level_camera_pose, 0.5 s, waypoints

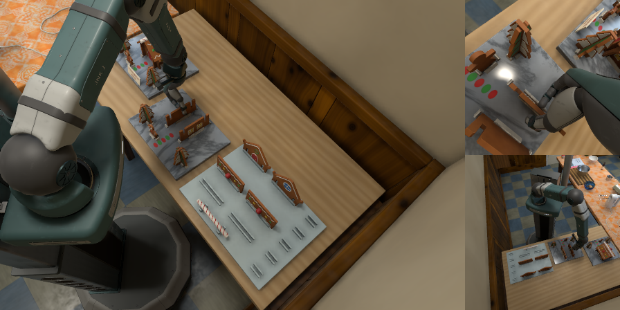R -106 935 652, 40 80 -45, -54 60 59, 8, tips 20 24 125, 20 49 107, 6 44 68. Base. Camera 998, 7 89 45, 100 -8 0
R473734413540580455446560559008t500500500i500500500m500500500 B500500500

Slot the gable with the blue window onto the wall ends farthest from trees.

R478723410537580452451560563024t495484500m500500501
